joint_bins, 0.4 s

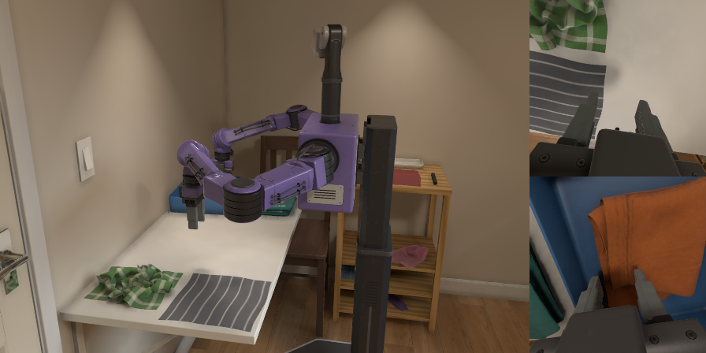R joints 91 64 76 97 -68 -88 -35, 526 -338 853, 7 0 -100, 99 8 7, 44. L joints 81 66 102 122 50 117 -164, 426 243 943, 0 0 -100, 0 -100 0, 51. Torso joints 724. Base. Camera -61 1535 1526, 20 -93 -31, -98 -21 0

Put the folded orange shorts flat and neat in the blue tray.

127 128 130 128 128 126 129 119 128 128 128 128 128 128 128 138 128 128 128 128
